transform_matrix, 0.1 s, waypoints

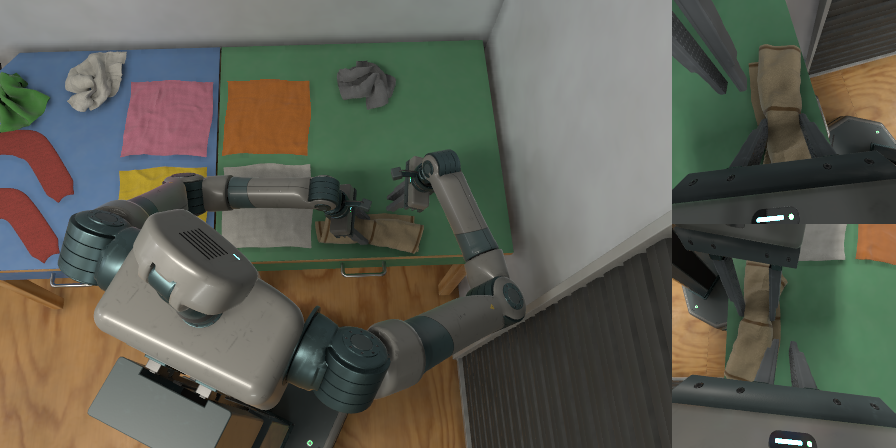R 574 -153 890, -12 32 -94, 94 35 0, 20. L 488 -110 842, 14 -39 -91, -94 -35 0, 57. Base. Camera -28 -256 2357, 31 14 -94, 42 -91 1
right matrix: -0.330 0.936 -0.123 0.574 0.878 0.352 0.323 -0.153 0.346 -0.001 -0.938 0.890; gripper: 0.020
left matrix: 0.318 -0.937 0.143 0.488 -0.853 -0.349 -0.389 -0.110 0.414 0.002 -0.910 0.842; gripper: 0.057
base: 0.000 0.000 0.000

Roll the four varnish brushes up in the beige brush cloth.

right matrix: -0.333 0.935 -0.123 0.575 0.877 0.355 0.324 -0.159 0.346 0.000 -0.938 0.897; gripper: 0.027
left matrix: 0.335 -0.936 0.105 0.488 -0.846 -0.348 -0.403 -0.109 0.414 0.046 -0.909 0.843; gripper: 0.054
base: 0.000 0.001 -0.001
